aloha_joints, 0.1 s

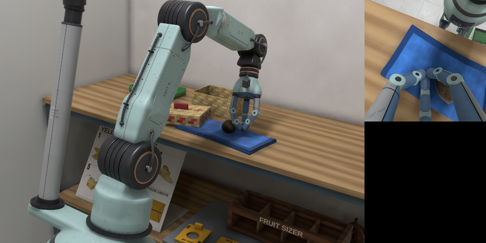R joints 6 11 89 -12 90 -87, 397 -93 41, -42 -18 -89, 7 97 -23, 3, tips 0 -7 147, 9 5 147, -9 5 147. Torso joints 57. Base. Camera -813 -689 536, 78 53 -34, 57 -82 4
[0.103, 0.201, 1.547, -0.201, 1.573, -1.512, 0.02, 0.000, -0.007, 0.147, 0.009, 0.005, 0.147, -0.009, 0.005, 0.147, 0.057, 0.000, 0.000, 0.000]

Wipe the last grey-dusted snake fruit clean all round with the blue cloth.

[0.107, 0.179, 1.510, -0.197, 1.623, -1.528, 0.35, 0.000, -0.037, 0.147, 0.033, 0.019, 0.147, -0.033, 0.019, 0.147, 0.057, 0.000, 0.000, 0.000]
